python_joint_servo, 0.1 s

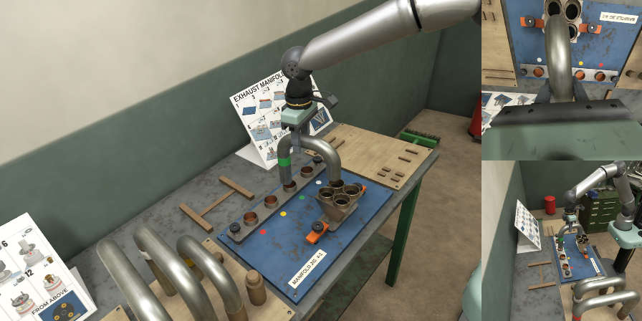R joints -4 28 15 86 -7 66 10, 578 142 213, 1 0 -100, -18 98 0, 38. Torso joints 535. Base. Camera 133 662 675, 67 -47 -58, -66 -74 -16
arm.servo_j([-0.077, 0.497, 0.255, 1.504, -0.129, 1.151, 0.169])
arm.gripper.move(0.038)
torso.move(0.535)
base.move(0.000, 0.000, 0.000)

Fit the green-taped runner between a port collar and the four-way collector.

arm.servo_j([-0.056, 0.501, 0.248, 1.531, -0.131, 1.121, 0.143])
arm.gripper.move(0.028)
